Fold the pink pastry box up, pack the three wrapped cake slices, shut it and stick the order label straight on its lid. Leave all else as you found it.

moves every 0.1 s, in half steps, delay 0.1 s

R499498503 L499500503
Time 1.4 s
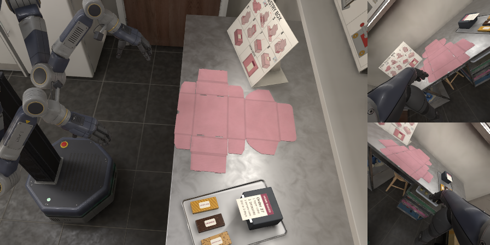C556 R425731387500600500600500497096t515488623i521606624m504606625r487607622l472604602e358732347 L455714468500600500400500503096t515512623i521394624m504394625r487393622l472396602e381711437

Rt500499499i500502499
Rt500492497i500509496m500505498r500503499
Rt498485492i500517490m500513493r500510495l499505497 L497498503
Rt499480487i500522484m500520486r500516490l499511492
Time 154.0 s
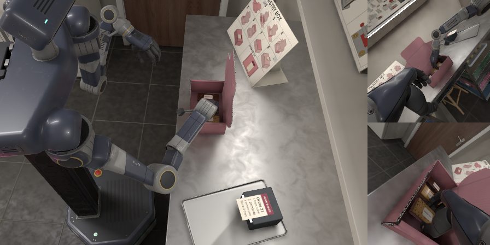C556 R533777438521598496504504600040t515520624i521575625m504575626r487571621l472572609e485731347 L467735482523597489413525542050t515485624i521421626m504420625r488420621l472418609e408754468

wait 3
Ri499492499m501495498
hold
L499498496
hold
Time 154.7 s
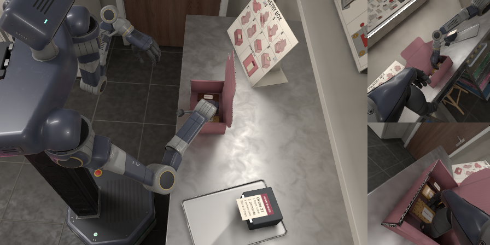C556 R533778438521598496504503600040t515519624i521575626m504575625r487571621l472572609e485731347 L467735482523597489413526542050t515485624i521421626m504420625r488420621l472418609e408754468

hold
hold
Rt500507499i500496499m500498499 L536500507482484495500e517504488
Rt500501500i500499500m500499500 L574502514463468491500e532506475
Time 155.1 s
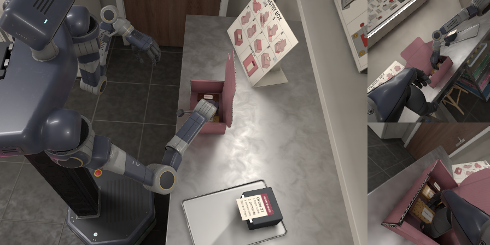C556 R533778438521598496504503600040t515519624i521575626m504575625r487571621l472572609e485731347 L468735482524596488412527540050t515485624i521421626m504420625r488420621l472418609e408754468

Rt500498500i500502500m500501500r500502500l500502500 L587504516456464489500
R499498496t500497500i500503500m500503500r500503500l500503500 L585506517456462489500
R499480496t500497500i500504500m500505500r500505500l500505500e511488496 L583506517456462489500
R499452498t500497500r500504500 L585504515456462489500
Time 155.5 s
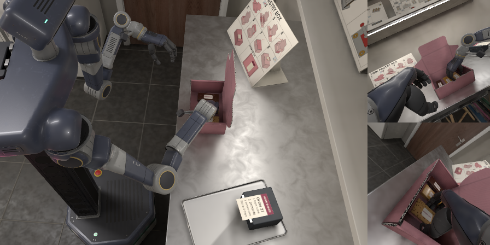C556 R533777438521598496504503600045t515517625i521577626m504577625r487573621l472574610e485731347 L488735485537586465409541504050t515485624i521421626m504420625r488420621l472418609e413755463

R497420499m500501500r500505500l500506500 L585504515456462487500
R497400497502502499500r500504501 L584504513456462487500
R494396487506514500500 L582504514456460489500
R490406474513526500500r500502501 L584506513456460489500
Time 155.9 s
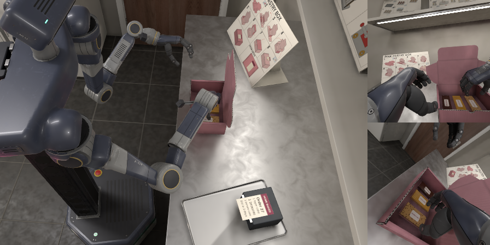C556 R533759438521598497506502600050t515514625i521579626m504579625r487578621l472581610e489726346 L508736488555568452416542465050t515485624i521421626m504420625r488420621l472418609e414756459

R485438461521540500500e477520455 L583506511456460489500
R483468453527550498500 L583506511456460489500
R480478452529554499500t500501500 L585506510456460489500
R478480452529554499500 L579504510460464488500
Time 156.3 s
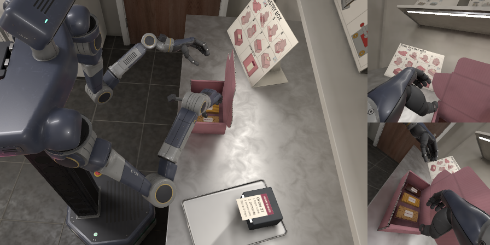C556 R530747429522597506538485591050t515514625i521579626m504579625r487579622l472581610e484731337 L528737491573547451435529430050t515485624i521421626m504420625r488420621l472418609e414756458

R481480454528554497500 L548500506476478491500
R481480454528554497500
R478480452529554499500 L498498501497496499500
R476482453529554499500
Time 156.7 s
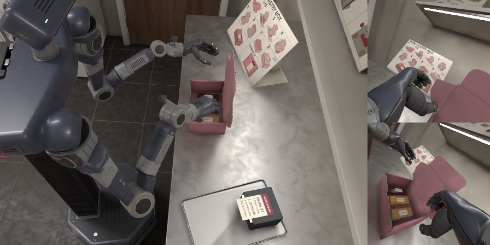C556 R526742419529594518570466563049t515515625i521579626m504579625r487579622l472581610e466744334 L537737492582536455446521419050t515485624i521421626m504420625r488420621l472418609e416756462

R479482454527554498500
R482484457525550498500
R488492475515530500500
R495500491504510501500
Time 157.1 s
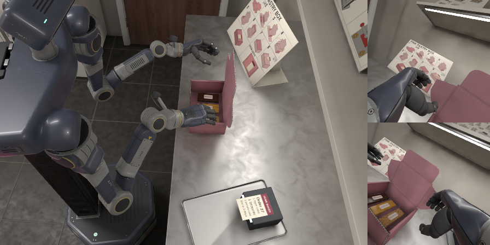C556 R522738410538589525587456524049t515515625i521579626m504579625r487579622l472581610e447753339 L537736492582536455446520418050t515485624i521421626m504420625r488420621l472418609e416756461

hold
hold
hold
hold
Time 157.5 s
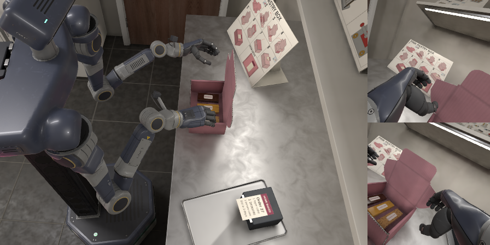C556 R523738410538589525587456523049t515515625i521579626m504579625r487579622l472581610e445754340 L537737492582536455446520418050t515485624i521421626m504420625r488420621l472418609e416756461

hold
R496500499 L496498499
hold
R497500499 L497498499
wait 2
B498503498
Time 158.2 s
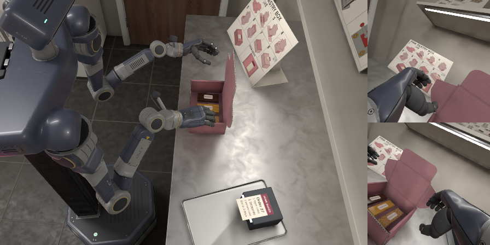C556 R522738410538589525587456523049t515515625i521579626m504579625r487579622l472581610e445754340 L536736492582536455446520418050t515485624i521421626m504420625r488420621l472418609e416756461

B491511493
B481521487
B472531481
B466539476
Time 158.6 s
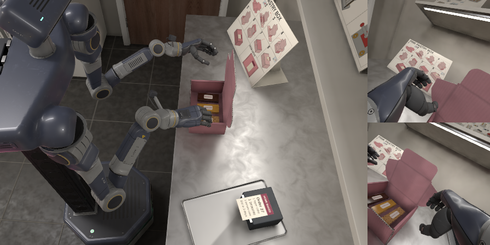C556 R517739411539589524588457520049t515515625i521579626m504579625r487579622l472581610e439754344 L534737493580536453444521420050t515485624i521421626m504420625r488420621l472418609e413756465

B463544473
B463544472
B466541474
R505502496 B471535478
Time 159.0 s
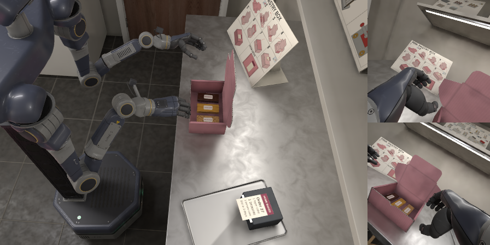C556 R498738421541589520589456513049t515515625i521579626m504579625r487579622l472581610e417754358 L521736501577535446438520424050t515485624i521421626m504420625r488420621l472418609e400756481

B478526484
B487515491
hold
hold
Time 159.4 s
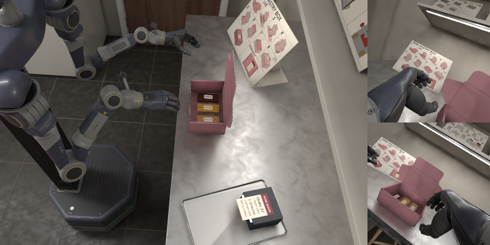C556 R490738426542589518589456509049t515515625i521579626m504579625r487579622l472581610e404754368 L516736505574535443435520427050t515485624i521421626m504420625r488420621l472418609e393756492

R503502495500500500500
hold
hold
hold
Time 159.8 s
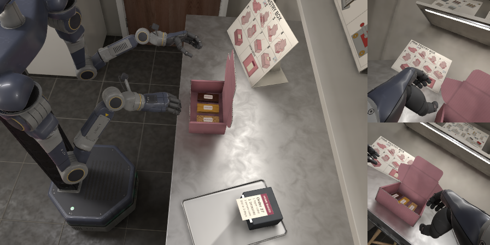C556 R491739425542589518589456509049t515515625i521579626m504579625r487579622l472581610e404754368 L518737503574536443435520427050t515485624i521421626m504420625r488420621l472418609e393756492

hold
hold
hold
hold
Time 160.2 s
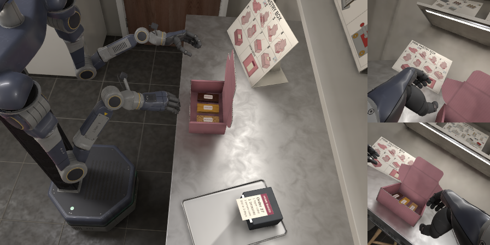C556 R491739425542589518589456509049t515515625i521579626m504579625r487579622l472581610e404754368 L517736504574536443435520427050t515485624i521421626m504420625r488420621l472418609e393756492

R537522497t500499500m500501500l500501500 L537514497
R578546494 L578530494
R596556492 L597538494
R592558491 L598536492
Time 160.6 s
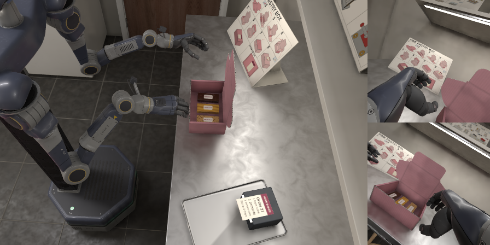C556 R502745424542589518589456510050t515514625i521579626m504580625r487579622l472582610e407753366 L528741503574536443434520427050t515485624i521421626m504420625r488420621l472418609e398754498

R569570493502502499500 L591526477499496496500
R541580495e499500498 L583512463495492491500
R516562497 L564502450493490490500
R503536497 L544498442493490490500
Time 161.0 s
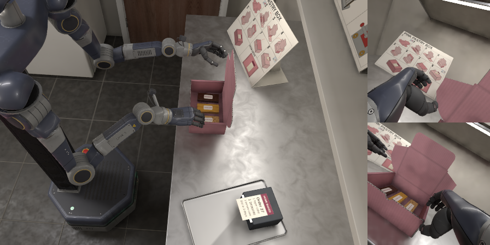C556 R516762423541589518590457509050t515514625i521579626m504580625r487579622l472582610e411751365 L550746496578530445438521424050t515485624i521421626m504420625r488420621l472418609e417750501

R497524499 L524500444493494492500
R497526499 L508502453496496495500
R497526499m499498501 L500500475
R500524500
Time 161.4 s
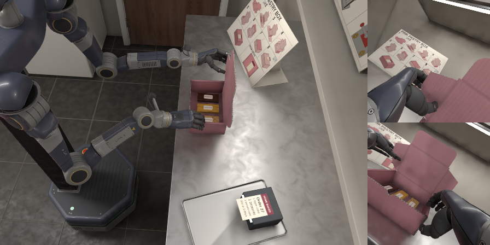C556 R515764423544588519588454509052t515514625i521579626m505583624r487579622l472582610e409752365 L553745486581525447442521422050t515485624i521420626m504420625r488420621l472418609e420751490

Rm499495502 L502502499
Rm499495502
Rm499495503 L501500497499500498500
Rm499495503 L501498483499498498500
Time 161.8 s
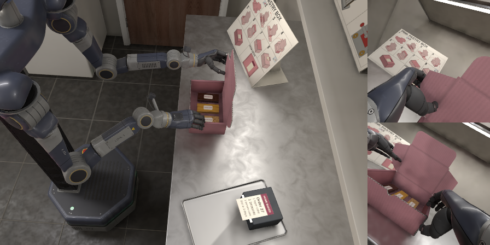C556 R516764423545587519588453509051t515514625i521579626m504582624r487579622l472582610e409752366 L553746486581525447442521421050t515485624i521420626m504420625r488420621l472418609e420751488

Rm499494503 L499498471500496500500
L495498472500490500500
L490500482501486502500i500503500
L487502485501484502500
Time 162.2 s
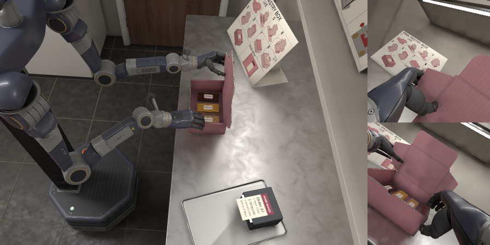C556 R516763423545587518588453508051t515514625i521579626m503580625r487579622l472582610e409752366 L552745483584524452447521418052t515485624i521417625m504420625r488420621l472418609e420751479

Rm500495501 L486502488501482502500i500505500e491484413
L475506481504484507500i500506500e483482413
L460510473507484515500e470480413
Rm501495501 L453502473510490518500i500507500e463492449
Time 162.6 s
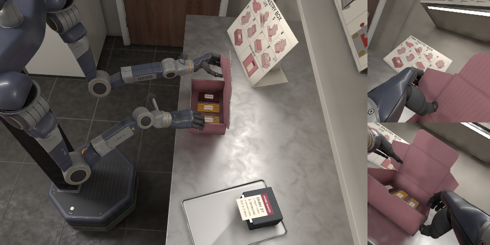C556 R516763423545587518588453508051t515514625i521579626m503580625r487579622l472582610e409752366 L547746481588528463457521412051t515485624i521418625m504420625r488420621l472418609e417748462

L458482482509500516500e465512503
L463474491509512514500e470528552
Rm500494501 L463482489506526513500e472532576
L468498479505536509500i500502500
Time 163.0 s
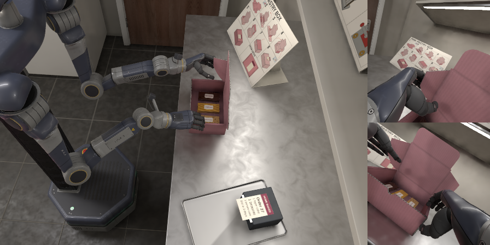C556 R516763422545587518588453508051t515514625i521579626m504580625r487579622l472582610e409752366 L538743477583541462451521415049t515485624i521421626m504420625r488420621l472418609e410750461

R497526505 L476508464503540503500
L491512452499530498500
L506514448494512494500i500505499
L521514447491496490500
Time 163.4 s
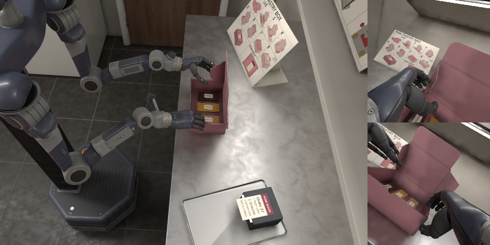C556 R516763423545587518588453508051t515514625i521579626m504580625r487579622l472582610e409752366 L534745468572541444433521429050t515485624i521420626m504420625r488420621l472418609e406754472

L535510453489484487500
L546508460493482490500
Rm499493501 L550506467496484495500
Rm499492501 L539504479497490499500i501500500
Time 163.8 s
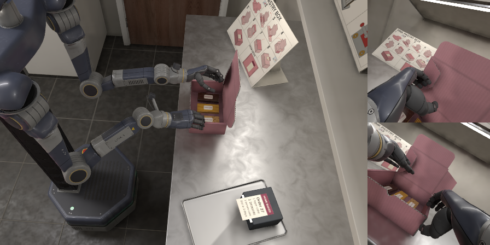C556 R516763423545587519588453509051t515514625i521579626m505581625r487579622l472582610e409752366 L542746461580533450442522421048t515485624i521424625m504420625r488420621l472418609e409751462

L517502488i501499500
L489498512501502502500i501498501
L463494529504510505500i500497501
L447492538504514507500i500497501
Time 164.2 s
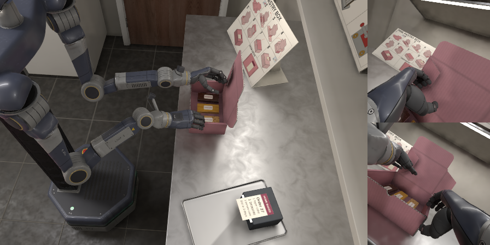C556 R516763423545587519588453509051t515514625i521579626m505581626r487579622l472582610e409752366 L543746460580534451443521421048t515485624i522424625m504420625r488420621l472418609e412748455

Rm499492500 L441494538504516507500i500497500
Rm499491500 L451494543507516508500i500497500
L469498554507512510500
L480500561507510510500i499500500
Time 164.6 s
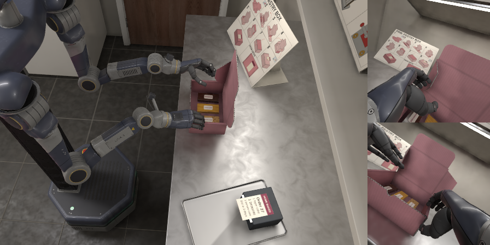C556 R516763423545587519588453509051t515514625i521579626m504581626r487579622l472582610e409752366 L532745470572541444433521429050t515485624i521420626m504420625r488420621l472418609e404755474

L481498565509510508500i500501500
L484498549508508506500i500501500
hold
Rm500491500
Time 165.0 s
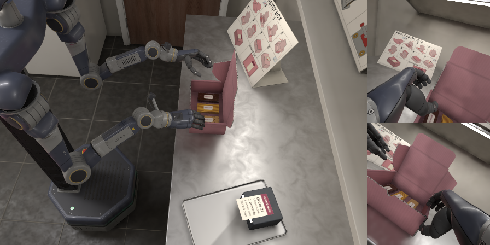C556 R516763423545587519588453509051t515514625i521579626m504580625r487579622l472582610e409752366 L528745481566548443428521434050t515485624i521420626m504420625r488420621l472418609e404755478

hold
Rm500490500
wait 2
L503502501
L504502501
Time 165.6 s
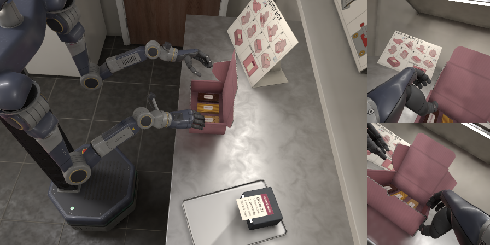C556 R516763423545587519588453509051t515514625i521579626m504580625r487579622l472582610e409752366 L528745481566548443428521434050t515485624i521420626m504420625r488420621l472418609e404755478

hold
hold
hold
R487476492t500498500i500502500m499492500r501503500l500502500 L468508517506508500500
R480432483504504507500 L442514529516516499500
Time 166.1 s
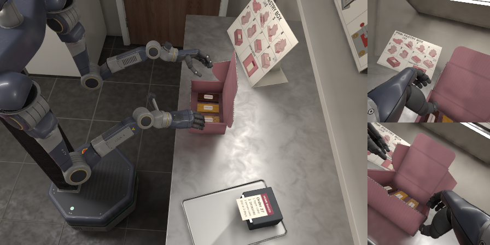C556 R516763423545587519588453509051t515514625i521579626m504580625r487579622l472582610e409752366 L528745481566548443428521434050t515485624i521420626m504420625r488420621l472418609e404755478

R500420473523512499500m500503500 L455512523528526497500
R519448462541522495500m500508500 L482508508536536495500
R537476457552528492500m501508500 L500508500539542496500
R545492456553530489500 L505510496541542497500
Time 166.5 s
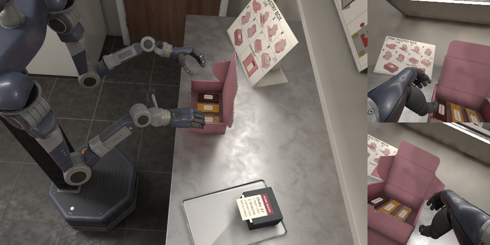C556 R516750418547584528588453493052t515512625i521581626m504577626r488582622l472584610e409752365 L520748486556558442418533454050t515485624i521420626m504420625r488420621l472418609e401756480

R545496458553532489500 L503512497541540497500
R543496459555532489500 L500512500541540495500
R542496459555532489500 L500512500541540495500
R542496461553532489500 L499518498539538496500
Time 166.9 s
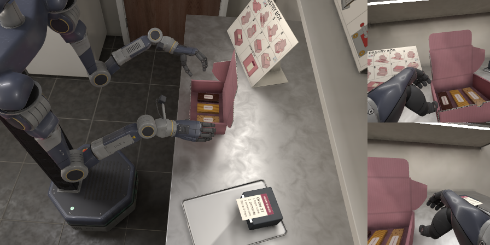C556 R527748409562563547578458454054t515512625i521581626m504581626r488582622l472584610e406754369 L521752485540575447410544494050t515485624i521420626m504420625r488420621l472418609e412754481

R551496469553532487500 L499542498527528498500
R560496483550530486500e543490524 L499562498515514500500
R567498518535524485500e564480528 L499554498
R568496548518518486500 L498534501
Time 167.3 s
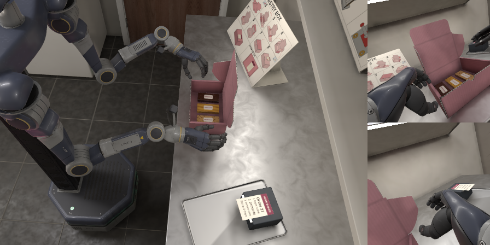C556 R540747403578537551561476424054t515512625i521581626m504581626r488582622l472584610e411753374 L521761485532584456413544522050t515485624i521420626m504420625r488420621l472418609e417752483

R545494561511512488500 L498524501500500500500
R517494553506506492500 L497530499
R505498530 L497528499i498503500
L499526496i498505500
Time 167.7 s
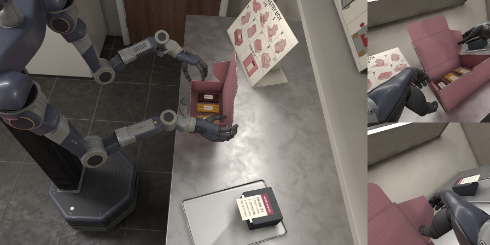C556 R550745414585525546552479417054t515512625i521581626m504581626r488582622l472584610e423748381 L520765486534583456414546522052t515485624i523417625m504420625r488420621l472418609e415752483

R503502501500500500500 Li497508500
Li497509500
Li497510500
Li496510500
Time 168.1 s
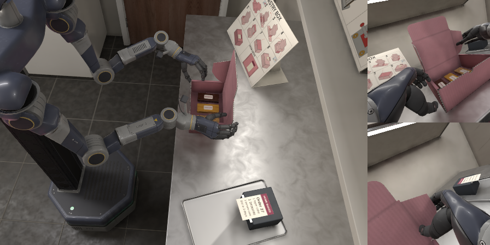C556 R550745415585525546551479417054t515512625i521581626m504581626r488582622l472584610e424748381 L520765486535583455415547522052t515485624i523416625m504420625r488420621l472418609e415753483

Li496511500
R504502499 Li496512500
R506502498 Li497513500
Li497514500
hold
Li498514499
